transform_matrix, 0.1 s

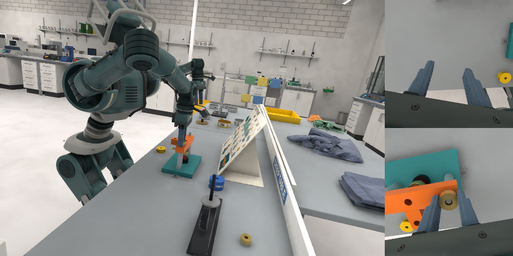R 363 -76 138, 0 0 -100, 5 -100 0, 27. L 336 328 234, 16 -4 -99, -25 -97 0, 48. Base. Camera 571 -903 448, -19 94 -28, 97 23 11
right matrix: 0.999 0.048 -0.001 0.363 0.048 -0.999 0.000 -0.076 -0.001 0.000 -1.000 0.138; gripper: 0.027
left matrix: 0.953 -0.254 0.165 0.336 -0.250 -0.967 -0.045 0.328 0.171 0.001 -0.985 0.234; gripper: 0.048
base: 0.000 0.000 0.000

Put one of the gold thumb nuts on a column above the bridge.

right matrix: 0.909 -0.417 0.004 0.364 -0.418 -0.909 0.002 -0.075 0.002 -0.003 -1.000 0.138; gripper: 0.022
left matrix: 0.953 -0.254 0.165 0.336 -0.250 -0.967 -0.045 0.328 0.171 0.002 -0.985 0.234
